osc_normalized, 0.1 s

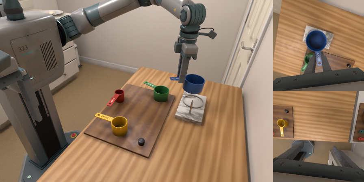R 467 -332 255, 0 0 -100, 0 -100 0, 128. L 689 245 165, 0 0 -100, 51 -86 0, 21. Camera 841 -433 568, -39 72 -58, 88 48 1

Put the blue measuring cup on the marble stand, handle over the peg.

[0.000, 0.000, 0.000, 0.000, 0.000, 0.000, -1.00, 0.048, -0.001, -0.003, 0.004, -0.001, 0.196, 1.00]
